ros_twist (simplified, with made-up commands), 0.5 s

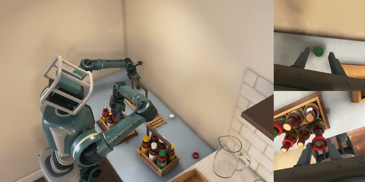R 310 27 193, -21 2 -98, -13 -99 1, 40. L 678 350 57, 34 -4 -94, -13 -99 0, 52. Base. Camera -226 -1058 1440, 40 63 -66, 84 -55 -2

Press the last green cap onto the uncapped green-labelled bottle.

right_twist: {linear: {x: -0.002, y: -0.001, z: -0.043}, angular: {x: 0.00, y: -0.01, z: 0.00}}
right_gripper: {position: 0.035}
left_twist: {linear: {x: 0.001, y: -0.001, z: -0.069}, angular: {x: 0.00, y: 0.00, z: 0.00}}
left_gripper: {position: 0.040}
cmd_vel: {linear: {x: 0.000, y: 0.000}, angular: {z: 0.000}}
